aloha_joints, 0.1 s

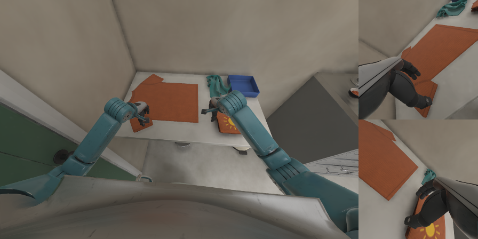R joints 29 19 -37 107 8 -87 40, 487 -134 975, -1 0 -100, 100 0 -1, 62, tips 15 9 124, 21 86 125, 4 86 125. L joints 13 26 -22 118 11 -83 31, 442 212 960, 0 0 -100, -100 0 0, 62, tips 15 -9 125, 21 -86 125, 4 -86 125. Torso joints 428. Base. Head 5 56. Camera 104 6 1473, 56 4 -83, 8 -100 0
[0.222, 0.452, -0.389, 2.067, 0.190, -1.451, 0.537, 0.64, 0.015, -0.009, 0.125, 0.021, -0.086, 0.125, 0.004, -0.086, 0.125, 0.503, 0.331, -0.646, 1.869, 0.141, -1.521, 0.691, 0.64, 0.015, 0.009, 0.124, 0.021, 0.086, 0.125, 0.004, 0.086, 0.125, 0.428, 0.000, 0.000, 0.000, 0.080, 0.980]

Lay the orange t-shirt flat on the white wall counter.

[0.191, 0.498, -0.345, 2.015, 0.237, -1.361, 0.505, 0.64, 0.015, -0.008, 0.125, 0.021, -0.085, 0.125, 0.004, -0.086, 0.125, 0.547, 0.235, -0.691, 1.696, 0.084, -1.432, 0.707, 0.65, 0.015, 0.008, 0.124, 0.021, 0.085, 0.125, 0.004, 0.086, 0.125, 0.428, 0.000, 0.000, 0.000, 0.079, 0.980]
